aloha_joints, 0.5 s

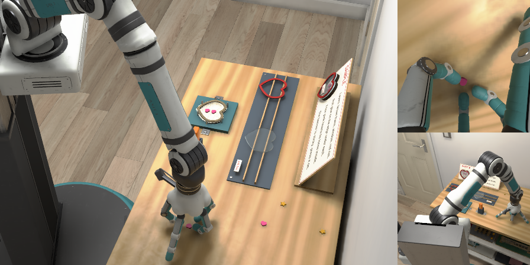R joints 46 52 99 0 29 -37, 431 -381 6, 0 0 -100, 99 -16 0, 26, tips 0 -21 133, 113 -37 129, 12 17 133, -12 17 133, -111 -36 131. Torso joints 744. Base. Camera 409 -1326 1273, 4 71 -70, 100 -6 -1
[0.799, 0.906, 1.732, 0.002, 0.505, -0.637, 0.17, 0.000, -0.021, 0.133, 0.113, -0.037, 0.129, 0.012, 0.017, 0.133, -0.012, 0.017, 0.133, -0.111, -0.036, 0.131, 0.744, 0.000, 0.000, 0.000]

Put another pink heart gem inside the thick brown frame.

[0.800, 0.937, 1.718, 0.003, 0.486, -0.638, 0.17, 0.000, -0.021, 0.133, 0.113, -0.037, 0.129, 0.013, 0.017, 0.133, -0.012, 0.017, 0.133, -0.113, -0.037, 0.129, 0.744, 0.000, 0.000, 0.000]
